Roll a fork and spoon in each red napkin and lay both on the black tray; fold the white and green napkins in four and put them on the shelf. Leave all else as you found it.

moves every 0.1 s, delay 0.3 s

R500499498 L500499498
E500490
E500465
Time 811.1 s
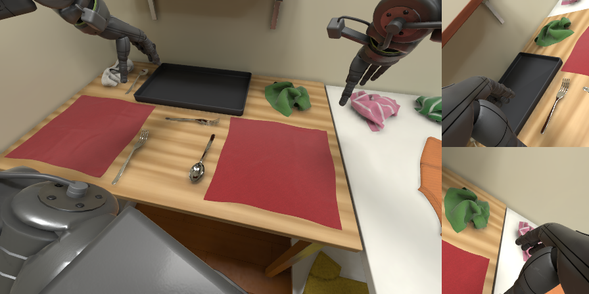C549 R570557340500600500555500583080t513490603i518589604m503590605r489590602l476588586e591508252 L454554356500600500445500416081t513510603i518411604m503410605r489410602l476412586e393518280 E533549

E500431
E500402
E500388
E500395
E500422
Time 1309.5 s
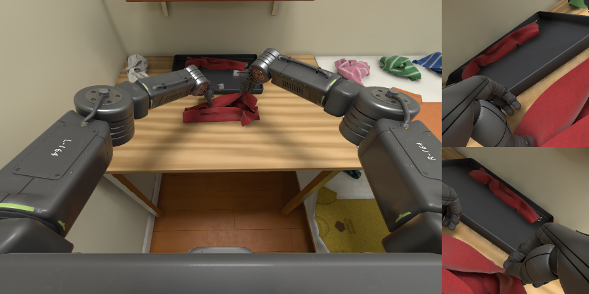C557 R522623393483599499498500600000t512540604i519543606m504542607r490538602l477540592e573567308 L491638396517598501501500400038t513486604i518435606m503435605r489435602l477433592e446569311 E500557

hold
L499499497
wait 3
Li500501500r500501500l500502500
L499499497t500494499i500504499m500502499r500503500l500504500
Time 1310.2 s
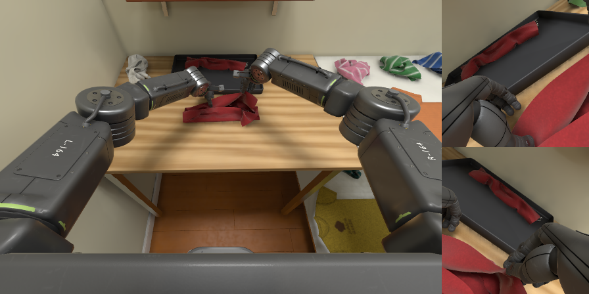C557 R522623393483599499498500600000t512540604i519543606m504542607r490538602l477540592e573567308 L491638396517598501501500400038t513486604i518436606m503435605r489435602l477433592e446569311 E500557

L499499496t500498500i500503500m500503500l500502500
L499499495t500495500i500503500m500502500r500505500l500504500
L500499495499500500500t501488498i500507499m500504500
L500499495t500497500i500504500m500504500r500505500l500504500
L500499495t500498501i500504500m500505500l500504500
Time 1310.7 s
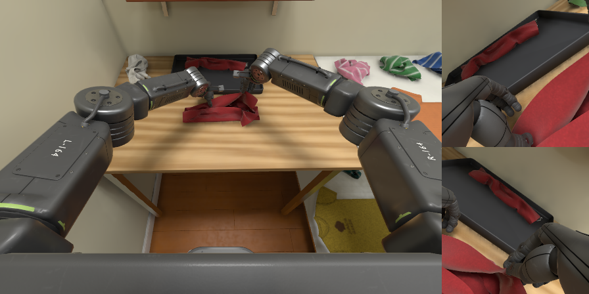C557 R522623393483599499498500600000t512540604i519543606m504542607r490538602l477540592e573567308 L491638395517598501501500400032t513482604i518439605m503438605r489438602l477436592e445569311 E500557

L500499495t499501501i500503500m500505500r500505500l500505500
L500499495t500498501i500504500m500505500r500504500l500505500
L500499495t500496500i500504500m500505500r500506500l500505500
L499499495t500496500i500504500m500505500l500505500
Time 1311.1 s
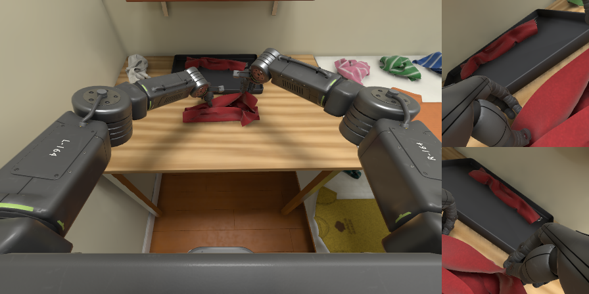C557 R522623393483599499498500600000t512540604i519543606m504542607r490538602l477540592e573567308 L491638394517599500501499400022t513477604i518444605m503443605r489444602l476442592e445569311 E500557

L500499494t500495500i500504500m500505500r500505500l500505500
Lt500495500i500504500m500505500
L500499495t500495500i500504500m500505500r500505500l501505500
Lt500495500i500504500m500505500r500506500l501506500
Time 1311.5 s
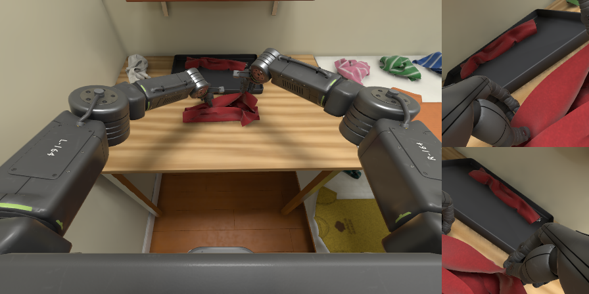C557 R522623393483599499498500600000t512540604i519543606m504542607r490538602l477540592e574567308 L491638393517599500501500400012t513473605i518449605m503449605r489450602l476448592e443568311 E500557

L499499496t500495500i500505500m500505500r500506500l500506500
Lt500495500i500505500m500505500r500506499l500506500
Lt500495500i500505500m500505500r500506499l500506500
Lt500494500i500506499m500505500
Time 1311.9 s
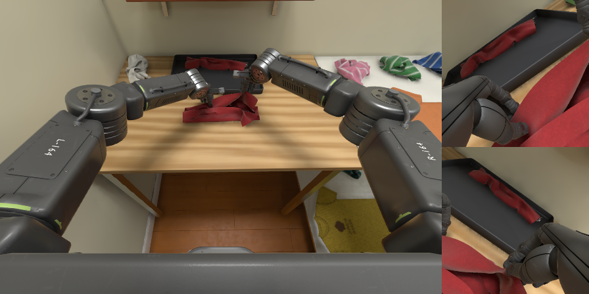C557 R522623393483599499498500600000t512540604i519543606m504542607r490538602l477540592e574567308 L491638392517598500501500400002t513468605i518453605m503454605r489455603l477453592e443568311 E500557

Lt500493499i500507498m500505500
Lt501486495i499508497m500504498
L500499497t502472489i498515494m501508496
Lt504464482i497520490m502510494
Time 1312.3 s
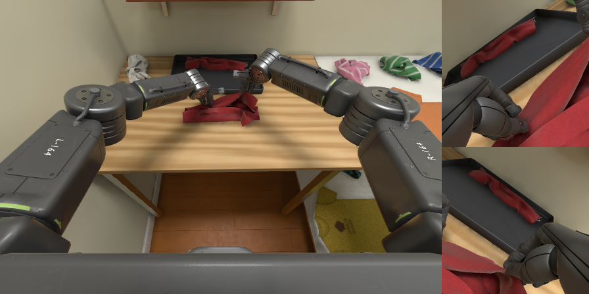C557 R522623393483599499498500600000t512540604i519543606m504542607r490538602l477540592e574567308 L491638392517598500501500400000t513466606i519457606m503459606r489462602l477460592e442568311 E500557

hold
hold
hold
hold
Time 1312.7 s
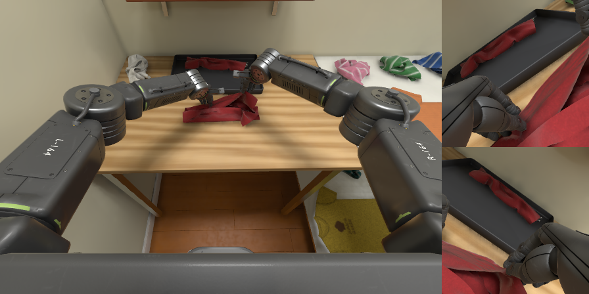C557 R522623393483599499498500600000t512540604i519543606m504542607r490538602l477540592e574567308 L491638392517598500501500400000t512462605i518455606m502461605r489462602l477460592e442568311 E500557

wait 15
R499498499 L499496499
L498494501
R499497500 L498491502501500501500e504494502
L497489503
R499497500 L497487503
R499497500500501499500 L497486503
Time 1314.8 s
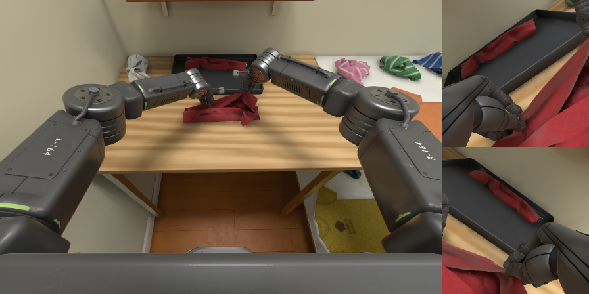C557 R522623393483599499498500600000t512540604i519543606m504542607r490538602l477540592e573567309 L490637393517598500501499400000t512461605i518455606m502461605r489462602l477460592e442567311 E500557

R499497500 L497486502500500501500
L497486501
R499497499 L498485500
R499496498 L498485498
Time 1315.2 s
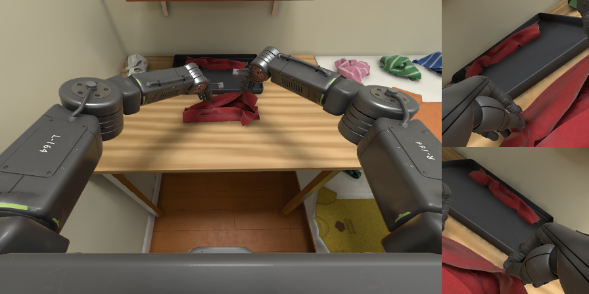C557 R522622394484599499499500600000t512540604i519543606m504542607r490538602l477540592e572566309 L490633394516599500501500400000t512461605i518455606m502461605r489462602l477460592e442564312 E500557

R499495498 L498484497500500501500
R500496498500500499500 L498483497
R500496498 L498483497
R500496498 L497483496500500501500
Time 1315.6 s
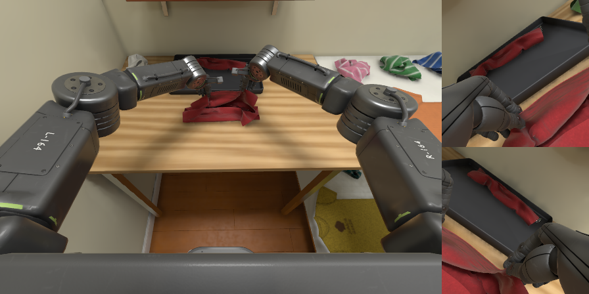C557 R522622394484599499499500600000t512540604i519543606m504542607r490538602l477540592e572566309 L489629395516599500501500400000t512461605i518455606m502461605r489462602l477460592e441562312 E500557

R499495498500500499500 L498484496
L498485496
R499496497 L498488497
L498490498
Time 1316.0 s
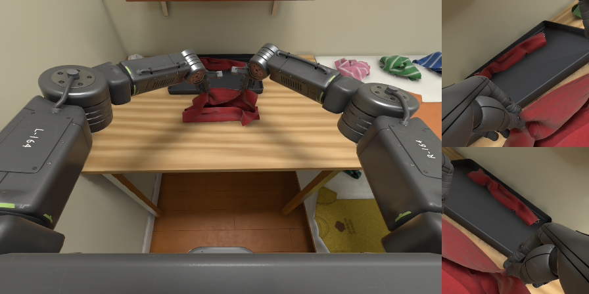C557 R522621394485599499499501600000t512540604i519543606m504542607r490538602l477540592e572566309 L488624394515599500501500400000t512461605i518455606m502461605r489462602l477460592e438559312 E500557

L499493498
hold
hold
hold
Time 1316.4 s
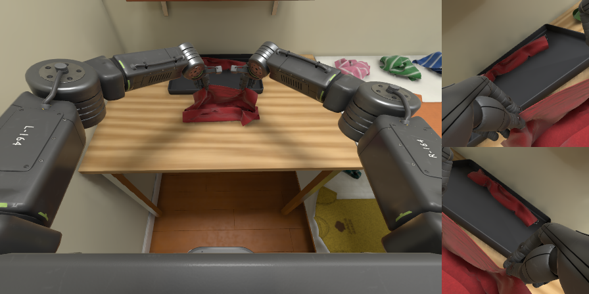C557 R522619394486599499499501600000t512540604i519543606m504542607r490538602l477540592e573565309 L488619394514599500501500400000t512461605i518455606m502461605r489462602l477460592e436556312 E500557

hold
hold
hold
L500500499
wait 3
R500495497501500500500 L500496496501500501500
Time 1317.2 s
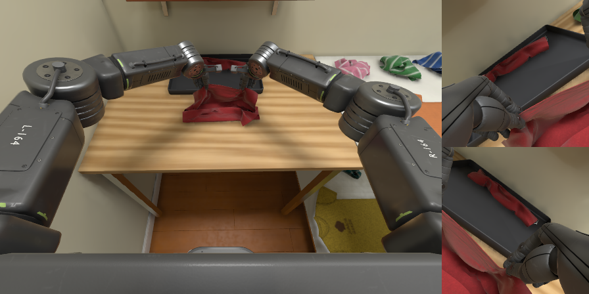C557 R522619394485599499499501600000t512540604i519543606m504542607r490538602l477540592e573565309 L488619394514599500501500400000t512461605i518455606m502461605r489462602l477460592e436556312 E500557

R500491495 L500492494
R500487493502500499500 L500488492502501500500e494491500
R500485492502500499500 L499486491502501500500e492488499
R500484491503500499500 L499485489502500500500
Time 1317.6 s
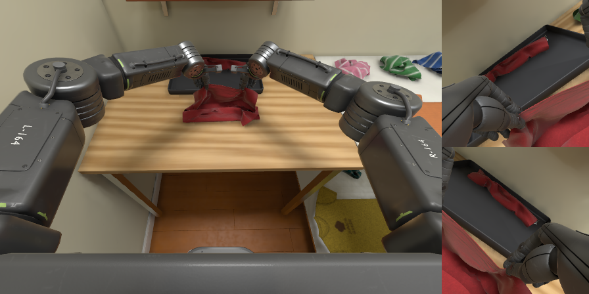C557 R522619393485599500499500600000t512540604i519543606m504542607r490538602l477540592e573565309 L488618393514599501501501400000t512461605i518455606m502461605r489462602l477460592e436556312 E500557

R499484490503500500500 L499485488502500500500
R500487490503500500500 L499487488502500500500
R500490489503499500500 L499491487503500500500
R500495487503500500500 L500495486503500500500
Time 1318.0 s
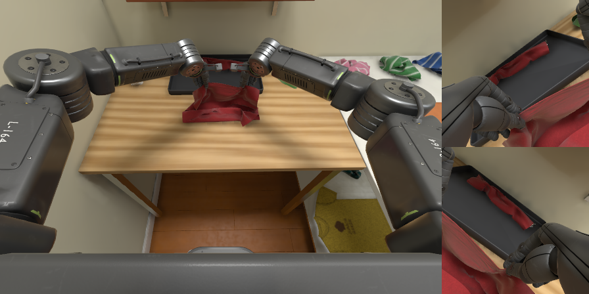C557 R522614391486599503499497600000t512540604i519543606m504542607r490538602l477540592e577563308 L488614390514599503501503400000t512461605i518455606m502461605r489462602l477460592e431551311 E500557

R500499485504500500500e511500496 L500499484504500500500
R500502482505500500500e514501494 L500501481505501500500
R500503480506500500500 L500503478506500500500
R501504479506500500500 L500504477506500500500
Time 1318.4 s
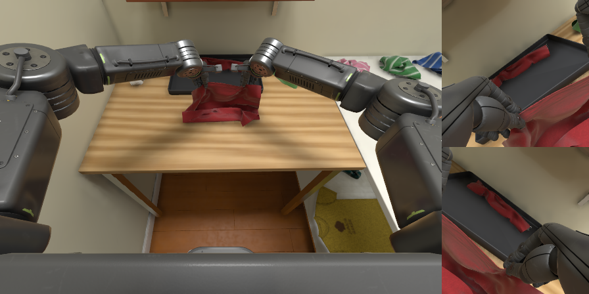C557 R521611387486599507499493600000t512540604i519543606m504542607r490538602l477540592e582562307 L488611386514599507501507400000t512461605i518455606m502461605r489462602l477460592e427549310 E500557

R500504479505500500500 L500504478506500500500
R500504482505499500500 L499504482505500500500
R500503485 L500503485
R500502491502500500500 L500502491502500500500e498499499
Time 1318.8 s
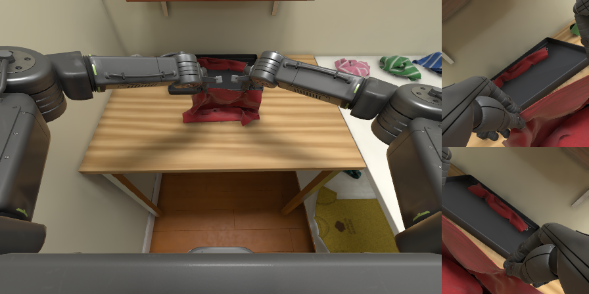C557 R522613381486598514499486599000t512540604i519543606m504542607r490538602l477540592e587563304 L488613379514598514501514401000t512461605i518455606m502461605r489462602l477460592e422550309 E500557

Le502498501
R500500498
hold
hold
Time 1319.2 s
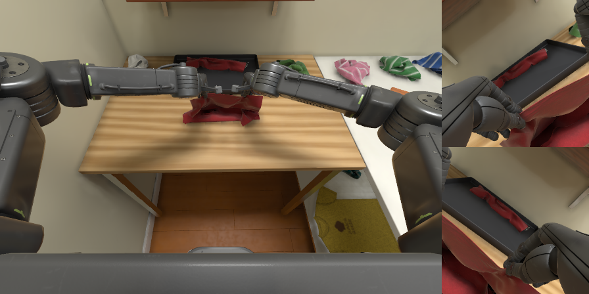C557 R522614378486598517499482598000t512540604i519543606m504542607r490538602l477540592e589565303 L488614376514597518501518402000t512461605i518455606m502461605r489462602l477460592e420551308 E500557

hold
hold
hold
R500499500
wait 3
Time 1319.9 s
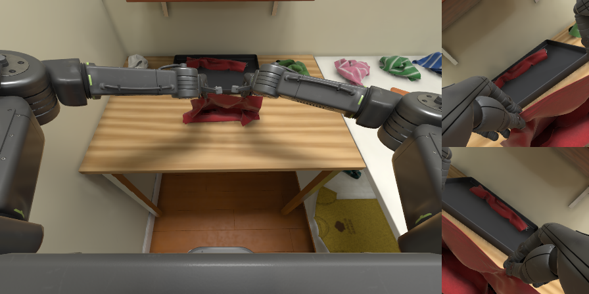C557 R522614377486598517499483598000t512540604i519543606m504542607r490538602l477540592e590565303 L488614376514597518501518402000t512461605i518455606m502461605r489462602l477460592e420550308 E500557

R500502494501500500500 L500501494
R500504490502500500500 L500504490501500500500
R501507485503500500500 L500507485502500500500
R500509482503500501500 L499509482503500500500
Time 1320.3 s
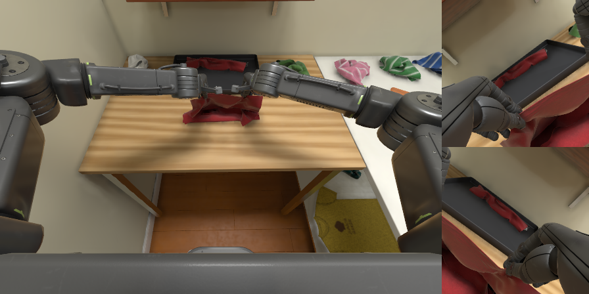C557 R521614377486598517499482598000t512540604i519543606m504542607r490538602l477540592e590565303 L488614376514597518501518402000t512461605i518455606m502461605r489462602l477460592e420550308 E500557

R500510479503500501500 L499510480504500500500
R500511479503500501500 L499511479
R500512479503500500500 L500512480503500500500
R500514481503500500500e505508494 L500513481503500500500
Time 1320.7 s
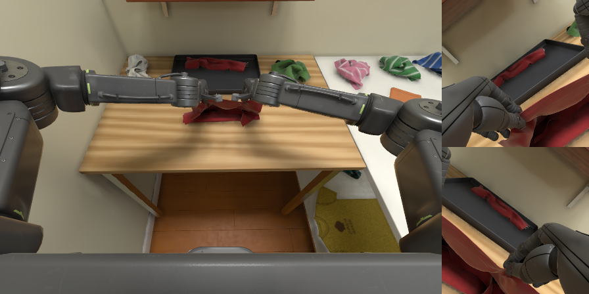C557 R522617372486597521499479598000t512540604i519543606m504542607r490538602l477540592e592568300 L488617371514597521501521402000t512461605i518455606m502461605r489462602l477460592e417553307 E500557

R500515482 L500515482503500500500
R500516484502500500500 L500516483
R500517485502500500500 L500518484502500500500e501511499
R500519486 L500519485
